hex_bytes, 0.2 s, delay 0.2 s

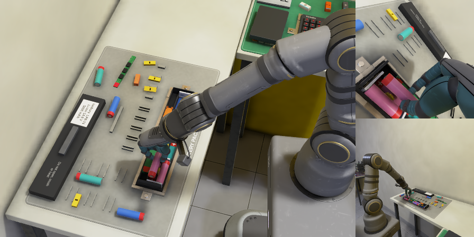R -35 1008 656, 12 99 3, -95 11 28, 5, tips 13 26 104, 13 50 106, 6 38 53. Base. Camera 1049, 1 80 61, 100 -1 0

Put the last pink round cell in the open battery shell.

80E81586C8E57C1827FFF800800800800800800800800800800800800
